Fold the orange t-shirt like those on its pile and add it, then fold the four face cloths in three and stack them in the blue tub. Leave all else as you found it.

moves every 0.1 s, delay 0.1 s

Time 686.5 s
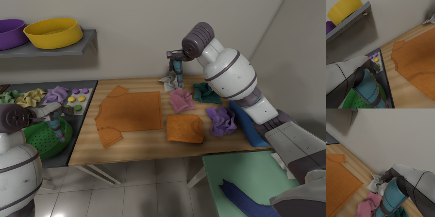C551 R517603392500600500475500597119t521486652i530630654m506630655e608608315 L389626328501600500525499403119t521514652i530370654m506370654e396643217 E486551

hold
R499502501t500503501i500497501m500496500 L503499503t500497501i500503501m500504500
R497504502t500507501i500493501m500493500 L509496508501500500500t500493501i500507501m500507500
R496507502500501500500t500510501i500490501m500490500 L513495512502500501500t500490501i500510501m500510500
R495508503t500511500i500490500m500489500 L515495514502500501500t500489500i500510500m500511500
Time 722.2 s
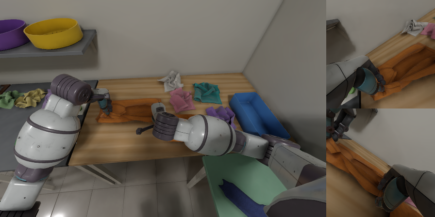C551 R492645351497597525489475596023t522536653i530580654m506580654e610623297 L429629352501600490511490401000t520449654i532435655m503438655e384629244 E486551

R499502505505500501500e503499499 L499501505
R499501512 L499504512
R498500519 L498504518
R498501522 L498506520
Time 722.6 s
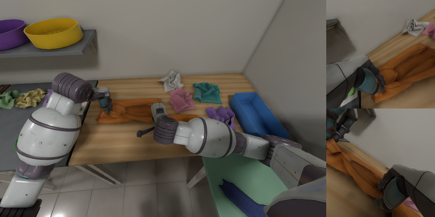C551 R492645355497596529490470595023t522536653i530580654m506580654e610623298 L428630356501599490511490401000t520449654i532435655m503438655e385629247 E486551

R497500522 L498507520
R498499521 L499509517
R498499520e497495509 L499509515
R498499519e498494509 L498511514
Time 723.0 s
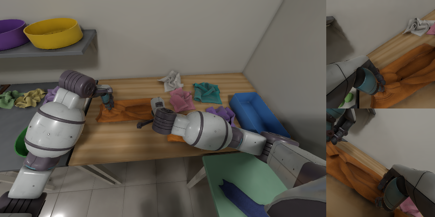C551 R491645364497596529490471595023t522536653i530580654m506580654e608621301 L428634364501599490511490401000t520449654i532435655m503438655e387628251 E486551

R498500518 L498512513
R498499516 L499512511
R499499513 L499511509
R499498510 L499509507
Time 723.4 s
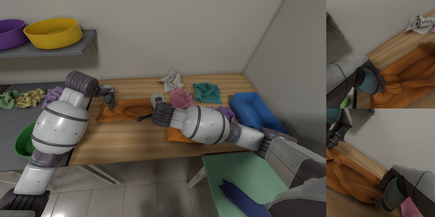C551 R490645371497596529490471595023t522536653i530580654m506580654e607620303 L427639369501599490511490401000t520449654i532435655m503438655e389629252 E486551

R499496508 L499508506
R499495507 L499508505
R499494507 L499508504
R499494505 L500507504
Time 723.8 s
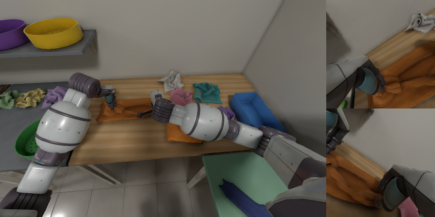C551 R490643374497596529490471595023t522536653i530580654m506580654e605619305 L427642371501599490511490401000t520449654i532435655m503438655e390629253 E486551

R500493504 L500505503
R500494503 L500505502
R500495503 L500505502
R500497501
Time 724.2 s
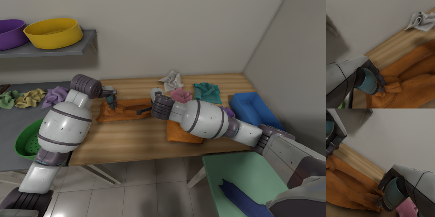C551 R489641376496596529490471595023t522536653i530580654m506580654e605619306 L427644372501600490511490401000t520449654i532435655m503438655e390630253 E486551

hold
R500500500
hold
hold
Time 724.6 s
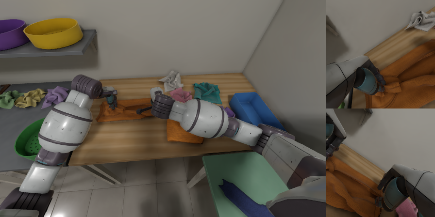C551 R489640376496596529490471595023t522536653i530580654m506580654e605619306 L427644372501600490511490401000t520449654i532435655m503438655e390630253 E486551

hold
hold
R500500499498500499500
R500500499495500499500e499495506
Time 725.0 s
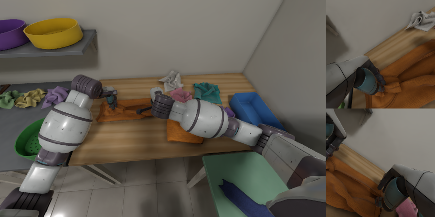C551 R489640376497596528489472595023t522536653i530580654m506580654e605618306 L427644372501600490511490401000t520449654i532435655m503438655e390630253 E486551

R501499499492500499500
R501499499489500499500
R501501498487500499500
R501502499486500499500
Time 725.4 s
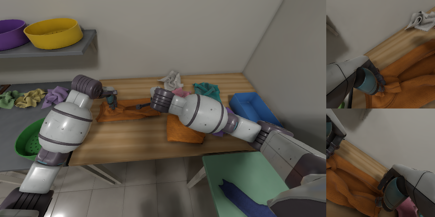C551 R490641374498599514489486598023t522536653i530580654m506580654e603617310 L427645372501600490511490401000t520449654i532435655m503438655e390630253 E486551

R501503500485500498500
R500503501485500498500
R500506501488500499500
R500509501492500499500
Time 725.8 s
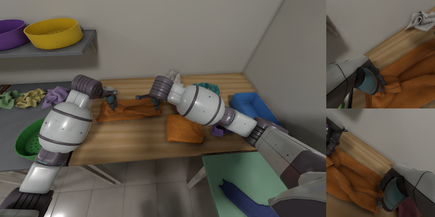C551 R490643374500600494489506599023t522536653i530580654m506580654e599616313 L427645372501600490511490401000t520449654i532435655m503438655e391630253 E486551

R500513500496500499500e499501501
R500516500e501502498
R500512500
hold
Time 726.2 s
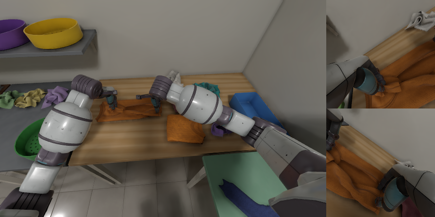C551 R490648374501600490489510599023t522536653i530580654m506579654e598616312 L427644372501600490511490401000t520449654i532435655m503438655e390630253 E486551

hold
hold
hold
Rt500503500i500496500m500496500
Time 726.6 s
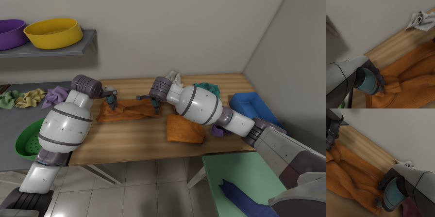C551 R490648374501600490489510599023t522536653i530580654m506579654e598616312 L427645372501600490511490401000t520449654i532435655m503438655e391630253 E486551

Rt500504500
Ri500496500m500496500
Rt500503500i500495500m500496500
Rt500503500m500496500
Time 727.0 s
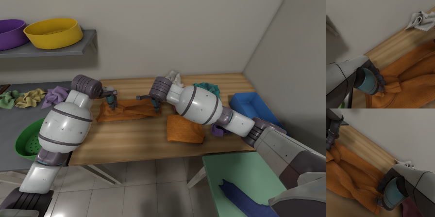C551 R490648374501600490489510599015t522540653i530575655m506575654e599616312 L427645372501600490511490401000t520449654i532435655m503438655e391630253 E486551

Rt500503500i500495500m500496500
R500500499t499504500i500495500m500496500
Rt499504500i500495500m500496500
Rt500504500i500494500m500496500
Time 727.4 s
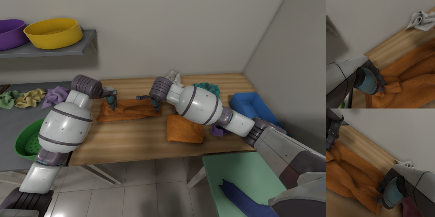C551 R490648373501600490489510599005t521543653i530569655m506570654e599616312 L427644372501600490511490401000t520449654i532435655m503438655e391630253 E486551

Rt500504500i500494500m500496500
Rt500505500i500494499m500495500
Rt500505500i500494499m500495500
Rt500506500m500495500
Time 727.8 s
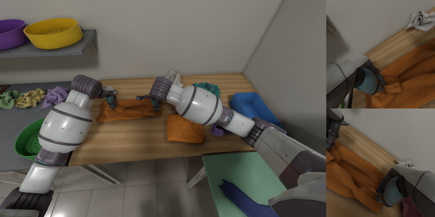C551 R490648373501600490489510599000t521546654i530565655m506565655e599616312 L427644372501600490511490401000t520449654i532435655m503438655e391630253 E486551

Rt500506498m500498499
Rt502521493i499485495m500493497
R500501500t504534486i498477490m501489494
Rt505539483i498473488m501488494
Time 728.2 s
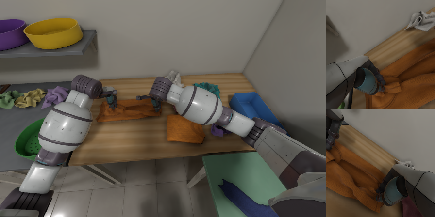C551 R490648373501600490489510599000t522547654i531564655m506561654e599616312 L427644372501600490511490401000t520449654i532435655m503438655e391630253 E486551

hold
hold
hold
hold
